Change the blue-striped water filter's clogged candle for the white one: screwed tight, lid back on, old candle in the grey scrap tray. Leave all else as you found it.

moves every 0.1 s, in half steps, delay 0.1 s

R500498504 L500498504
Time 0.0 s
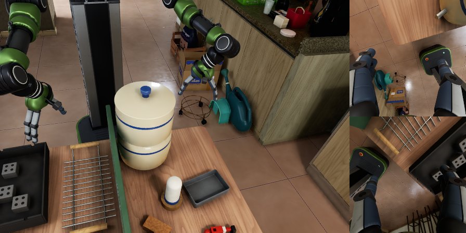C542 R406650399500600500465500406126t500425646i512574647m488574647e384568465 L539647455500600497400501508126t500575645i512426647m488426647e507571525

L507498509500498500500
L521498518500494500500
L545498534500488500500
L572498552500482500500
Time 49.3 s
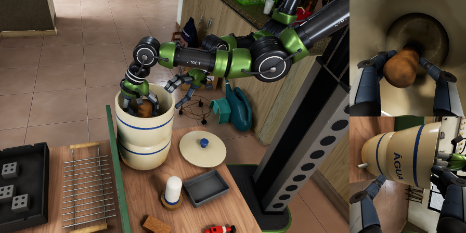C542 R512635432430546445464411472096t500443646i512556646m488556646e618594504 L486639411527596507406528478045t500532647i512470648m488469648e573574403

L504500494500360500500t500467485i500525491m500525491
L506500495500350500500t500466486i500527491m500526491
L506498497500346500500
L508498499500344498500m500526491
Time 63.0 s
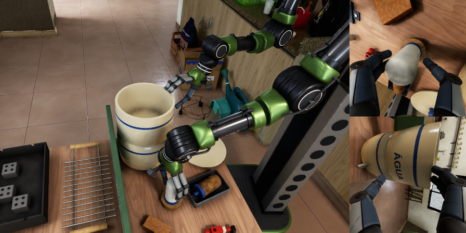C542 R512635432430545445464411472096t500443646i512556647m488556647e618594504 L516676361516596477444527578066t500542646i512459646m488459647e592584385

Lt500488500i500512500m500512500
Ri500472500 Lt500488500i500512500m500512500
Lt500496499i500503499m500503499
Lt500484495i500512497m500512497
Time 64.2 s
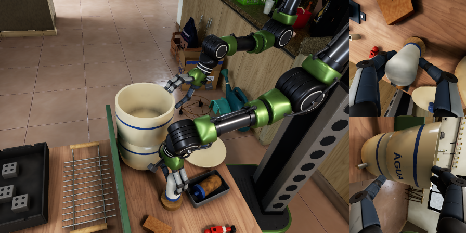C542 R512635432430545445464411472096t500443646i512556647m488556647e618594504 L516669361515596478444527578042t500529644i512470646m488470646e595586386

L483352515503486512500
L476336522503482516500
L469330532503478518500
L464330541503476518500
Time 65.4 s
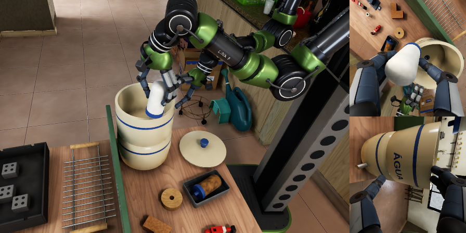C542 R512635432429545445464411472095t500443646i512556646m488555646e618594504 L496601391509598484415516550042t500529644i512470646m488470646e585582394

L439518631504470476500
L458558595503474482500
L478590552501478490500
L492610521502482496500
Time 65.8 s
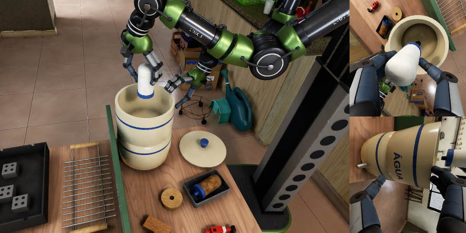C542 R512635432430545445465411472095t500443646i512556646m488555646e618594504 L486604411524596489410527536042t500529644i512470646m488470646e571572403

L498616504502486500500
Rm500473500 L500618498502488500500
L500604496500488500500
Ri500473500 L500582498
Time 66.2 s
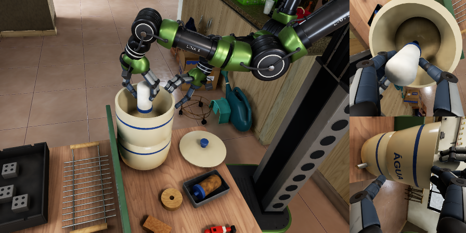C542 R512635432430545445464411472095t500443646i512556646m488556646e618594504 L485623413526596492408528528042t500529644i512470646m488470646e572573404

L500554500500494502500
Rm500474501 L500528500
hold
hold
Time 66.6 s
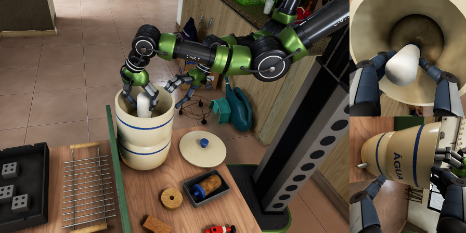C542 R512635432430545445464411472096t500443646i512556646m488556646e618594504 L485632413526596493407527525042t500529644i512470646m488470646e573573404

Ri500473500
hold
L500500500
L502510496500498502500
L506520495
L507526493
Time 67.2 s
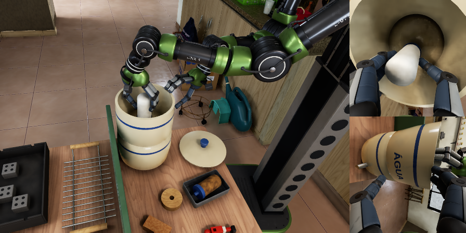C542 R512635432430545445464411472096t500443646i512556646m488556647e618594504 L485632413526596493407527525042t500529644i512470646m488470646e573574404

L504526496
Rm500473500 L500524498
L500520500
L500514500
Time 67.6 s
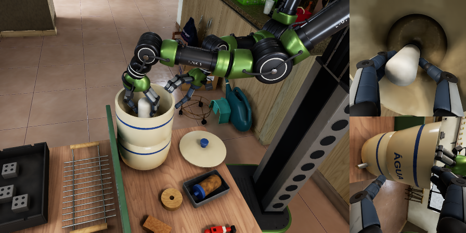C542 R512635432430545445464411472096t500443646i512556646m488556647e618594504 L486637412525596493407526524042t500529644i512470646m488470646e574575403

hold
hold
hold
L500502500500516498500
L500502502500534498500
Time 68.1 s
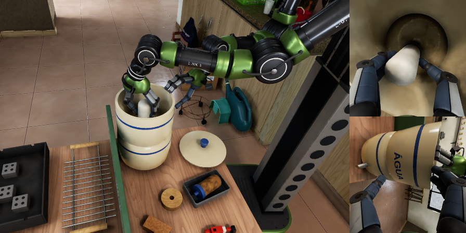C542 R512635432430545445464411472096t500443646i512556646m488556646e618594504 L486638412525597493407526524042t500529644i512470646m488470646e574575403

L502502504500560496500
L502502504500582498500
L504502504500606498500
L506502504500626500500
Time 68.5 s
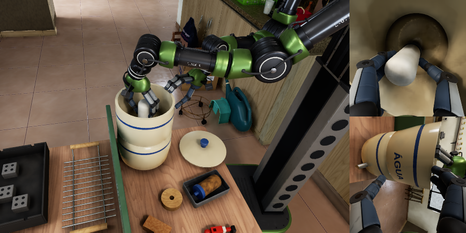C542 R512635432430545445464411472096t500443646i512556646m488556646e618594504 L486639412523596486417527548042t500529644i512470646m488470646e573574403

L506502504500638500500
Rm500472500 L508502503500644498500
L508502501500646498500
L508502501500646498500t500470488i500527491m500527491
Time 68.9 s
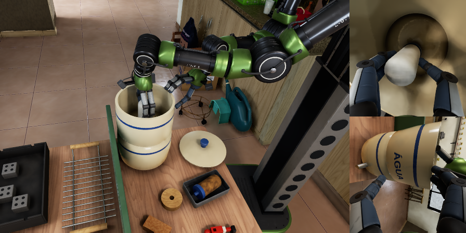C542 R512635432430545445464411472096t500443646i512556646m488556646e618594504 L487639412508596474470527591042t500529644i512470646m488470646e573574403

L508502499500646500500
L506500497500646500500
L506500497500646500500
Ri500472500 L504500494500646498500
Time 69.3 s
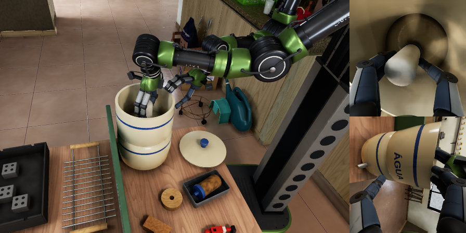C542 R512635432430545445464411472096t500443646i512556646m488556646e618594504 L488639412486596476547528584042t500529644i512470646m488470646e573573403

L502500494498646498500
L502502494498646500500
L500502494500644500500
L498500494500644500500
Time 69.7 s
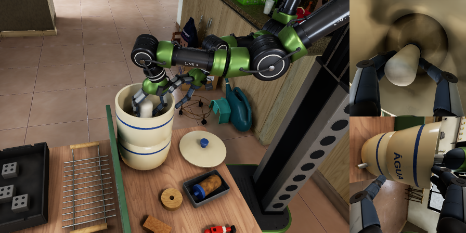C542 R512635432430545445464411472096t500443646i512556646m488556647e618594504 L488639412473596494594527522042t500529644i512470646m488470646e572573403

L498500494500646500500
L497500494500646502500
L496500496500646502500
L494500496500646502500
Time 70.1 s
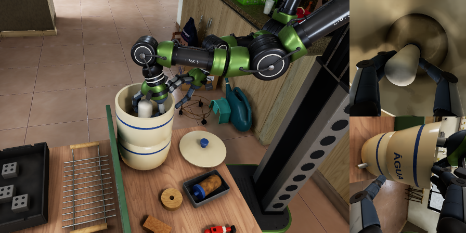C542 R512635432430545445464411472096t500443646i512556646m488556646e618594504 L488639411476596513585527456042t500529644i512470646m488470646e572572404

L494500498500646502500
L494500500500648500500
L494500502500646502500
L494500502500646502500
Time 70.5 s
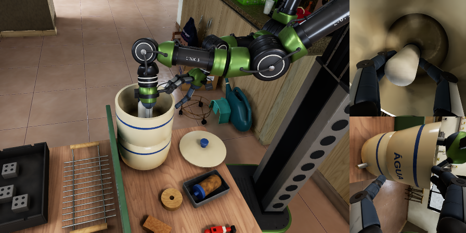C542 R512635432430545445464411472096t500443646i512556646m488556646e618594504 L487639411496596527516528405042t500529644i512470646m488470646e572573404

L494500503502646502500
L494500503502646500500
L496500506502646500500
L498500506502642500500
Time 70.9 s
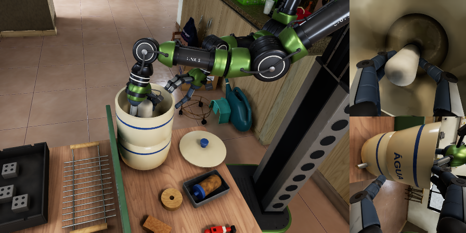C542 R512635432430545445464411472096t500443646i512556646m488556646e618594504 L487639411517596521441527424042t500529644i512470646m488470646e573573404

L498500506502624502500
L498500504502598500500
L500500504502562500500
L500500502
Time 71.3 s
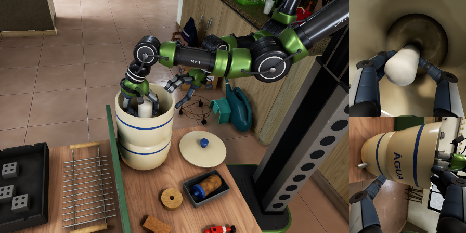C542 R512635432430545445465411472096t500443646i512556646m488556646e618594504 L486639411527596504405527482042t500529644i512470646m488470646e574574404

Ri500472501
hold
hold
L500502500t500477493i500521494m500521494
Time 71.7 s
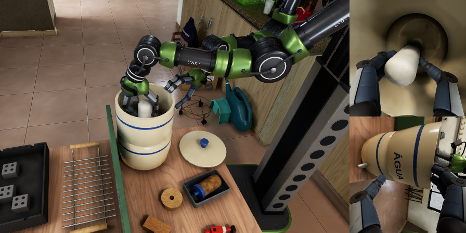C542 R512635432430545445464411472096t500443646i512556647m488556646e618594504 L486639411527596501404527495042t500529644i512470646m488470646e574574404

L500504500502496498500t500492499i500507499m500507499
L500504500502492498500t500501500i500499500m500499500
Ri500471500 L500504500500482500500t500502500i500498500m500498500
L502504498500452500500t500503500i500497500m500497500
L502504496500420498500t500504500i500497500m500497500
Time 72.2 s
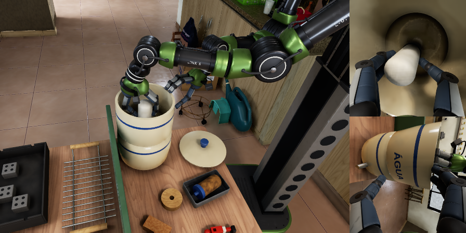C542 R512635432430545445464411472096t500443646i512556647m488556646e618594504 L486639411527596503404527489047t500531644i512467647m488467647e573574403

L504502494500388498500t500509501i500492500m500493500
L505500492500368498500t500510501i500494500
L504500494498358500500t500506501
L502500496498354500500t500502500
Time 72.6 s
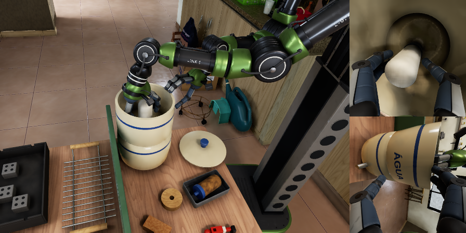C542 R512635432430545445465411472096t500443646i512556647m488556646e618594504 L487639411521596519428528437062t500541645i512461647m488461647e573574404

L504500496498354500500
L504500498498354500500
L504500498498354500500
L504500500498354500500
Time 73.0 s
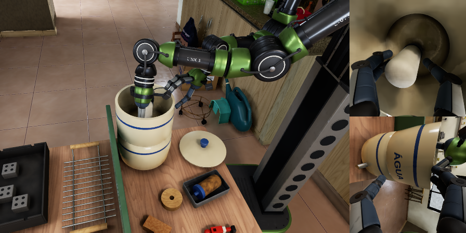C542 R512635432430545445464411472096t500443646i512556647m488556646e618594504 L487639411503596528488528405064t500541645i512461647m488460647e573573404

Ri500471499 L504500500500354500500
L504500502500354500500
L504500502500354498500
Rm500472499 L504498504500354498500
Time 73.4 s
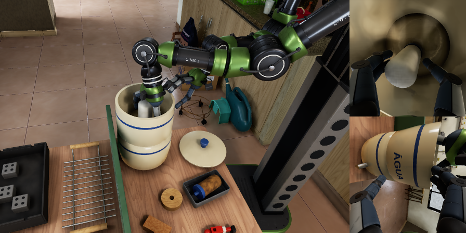C542 R512635432430545445465411472096t500443646i512556646m488556646e618594504 L488639411479596519569528433064t500541645i512461647m488460647e572573404

L504498504500354498500
L502500504500354498500
L502500504500354498500
Rm500472500 L500500504500354498500
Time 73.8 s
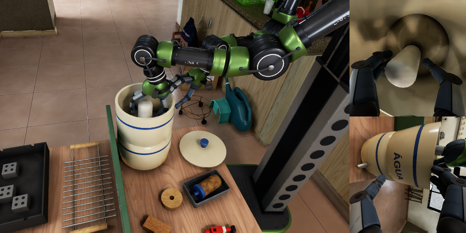C542 R512635432430545445465411472095t500443646i512556646m488555646e618594504 L488639412472596498596528505064t500541645i512461647m488460647e572572404

L498500504500354498500
L498500504500354500500
Rm500473500 L496500504502352500500
L496500504502352500500
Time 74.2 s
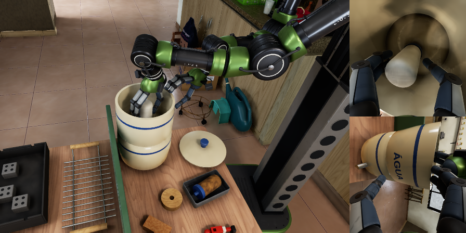C542 R512635432430545445465411472095t500443646i512556646m488555646e618594504 L487639412482596478561528574064t500541645i512461647m488460647e571572403

Ri500472500 L496500502502352500500
L496500500500354500500
L494500500500354500500
L494500500500354500500
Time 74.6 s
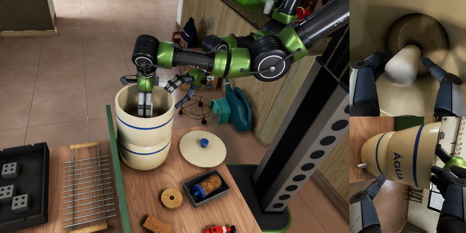C542 R512635432430545445465411472095t500443646i512556646m488555646e618594504 L487639412501596472496528596064t500541645i512461647m488460647e572573403

Ri500473500 L494500498500354500500
L496500498500358502500
L496500498500378502500
Rm500474501 L496500498500402502500
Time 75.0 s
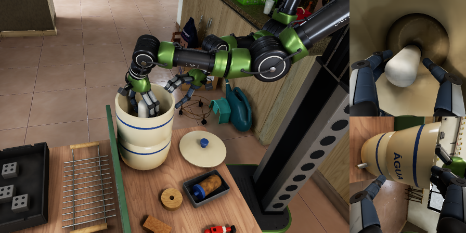C542 R512635432430545445465411472095t500443646i512556646m488555646e618594504 L487639412523596484422528555064t500541645i512461647m488460647e573573403

L498500500500440502500
L498500500500468500500
L500500500500490500500
hold
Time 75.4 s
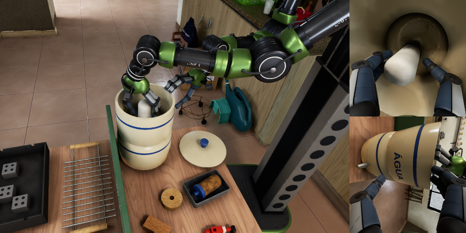C542 R512635432430545445464411472096t500443646i512556646m488556647e618594504 L486639412526596493407527525064t500541645i512461647m488460647e573574403

hold
L500502500
hold
Lt500492500i500508500m500508500
L500500500500502500500t500488500i500512500m500512500
L500500500500512500500t500488500i500512500m500512500
L502500500500526500500t500488500i500512500m500512500
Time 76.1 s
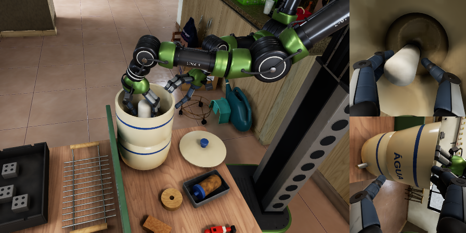C542 R512635432430545445464411472096t500443646i512556646m488556647e618594504 L486639412526596493407527525052t500535645i512466647m488466647e573574403

L502500502500552500500t500495499i500505499m500504499
L502502502500582500500t500483494i500514496m500513496
L504502504500610500500t500471488i500523492m500522492
L504502504502632500500t500468487i500525492m500524492
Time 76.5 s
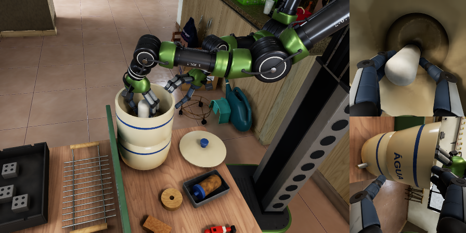C542 R512635432430545445464411472096t500443646i512556646m488556647e618594504 L486639412525596488413527541045t500531646i512469647m488469647e573574403

L506500504502646500500t500467487i500527491m500526492
L508500503502652498500
L508500501500656500500
L508500499500656500500t500468487
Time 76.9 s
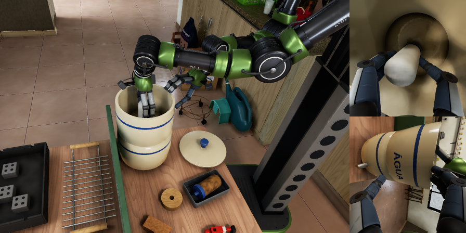C542 R512635432430545445465411472096t500443646i512556646m488556647e618594504 L487639412508596474472527592042t500530645i512470647m488470646e573574403

L506500498500656500500
L506500497500654498500
L504498494500654498500
L504498494500654498500
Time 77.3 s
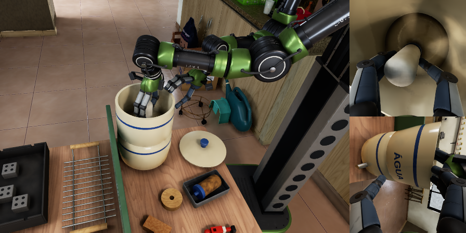C542 R512635432430545445464411472096t500443646i512556646m488556647e618594504 L488639412484596477553528580042t500530644i512470647m488470646e573573403

Ri500473501 L502498494500656500500
L501498492500656500500
L500498494500656500500
L498498494498656500500
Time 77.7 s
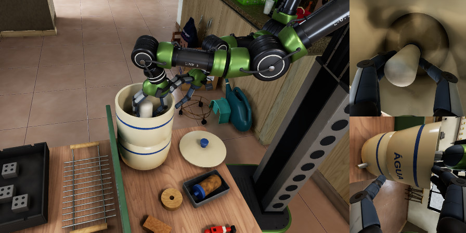C542 R513635432430545445464411472096t500443646i512557647m488557647e618594504 L488640411472596497595528511042t500530644i512470647m488470646e572573403

Rm500472500 L497498494498656500500
Ri500472500 L496498496500656500500
L494498496500656500500
L494498498500656500500
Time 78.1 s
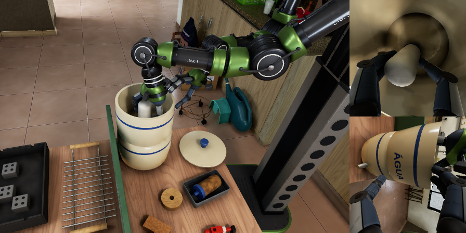C542 R513635432430545445464411472096t500443646i512557647m488557647e618594504 L488640411480596519569527434042t500530645i512470647m488470646e572572404

Ri500471500 L494498498500656502500
L494498500500656502500
L494498502500656502500
L494498503500656502500
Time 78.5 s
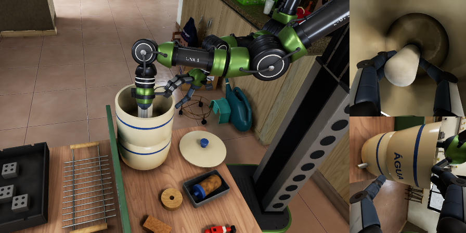C542 R512635432430545445464411472096t500443646i512557647m488557647e618594504 L487640411499596528504528404042t500530644i512470647m488470646e572573404

L496498504502654502500
L496498506502654500500
L496498506502642500500
Rm500471500 L498498506502618502500
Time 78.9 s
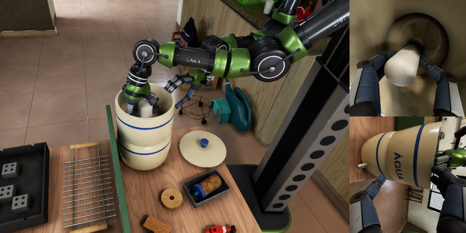C542 R512635432430545445465411472096t500443646i512557647m488557647e618594504 L486640411523596516422527443042t500530645i512470647m488471646e573574404

L498498504502582502500
L500498502502546500500
hold
hold
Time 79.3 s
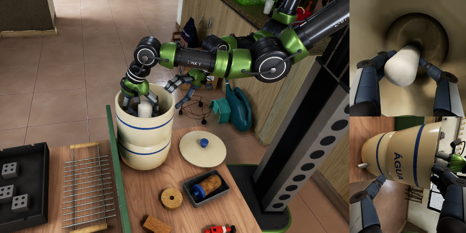C542 R513635432430545445464411472096t500443646i512557647m488556647e618594504 L486640412527596501404527492042t500530644i512470647m488470646e574574404

Ri500470500
hold
Ri500470499m500471499
hold
hold
L500496498
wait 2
Lt500476492i500521494m500520494
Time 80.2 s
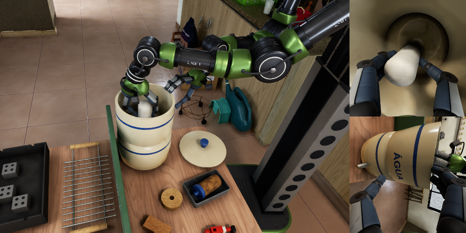C542 R512635432430545445465411472095t500443646i512556646m488555646e618594504 L486640412527596501404527495042t500530645i512470647m488470646e574574404

Rm500472500 L500496498500498500500t500491498i500507499m500507499
Ri500472500 L500496498500492500500t500501500i500499500m500499500
L500496498500482500500t500502500i500498500m500498500
Rm500473500 L500498496500452500500t500502500i500497500m500497500
L502498494500420500500t500503500i500496500m500496500
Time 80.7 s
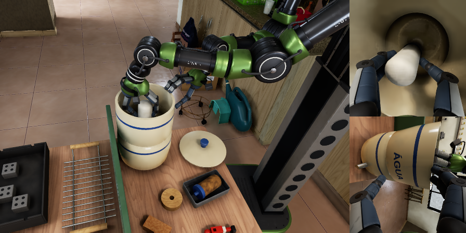C542 R512635432430545445465411472095t500443646i512556646m488555646e618594504 L486639411527596502404527491047t500532645i512468647m488469647e574574404

L502500494500388500500t500509500i500492500m500491500
L504500494500368498500m500493500
L504500496500358500500t500506501
L504500496500354500500t500502501
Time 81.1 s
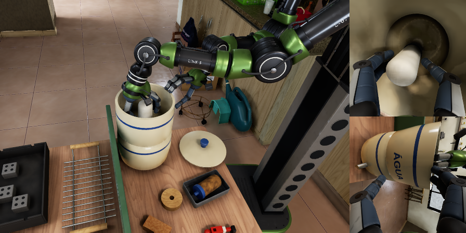C542 R512635432430545445464411472095t500443646i512556646m488555646e618594504 L487639411522596516422528444060t500539645i512462647m488461647e574574404

L504502496498354500500
L504502496498354500500
L504500498498354498500
L506500500500354500500
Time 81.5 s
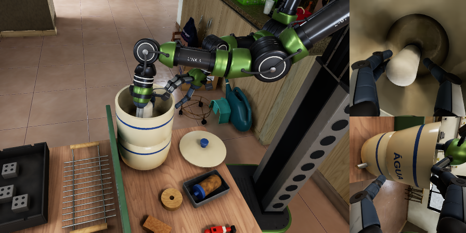C542 R512635432430545445465411472095t500443646i512556646m488555646e618594504 L487639411503596528488528405064t500542646i512460647m488460647e573574404

Rm500474501 L504500502500354500500
Ri500473501 L504500502500354500500
L504500502500354498500
L504498504500354498500
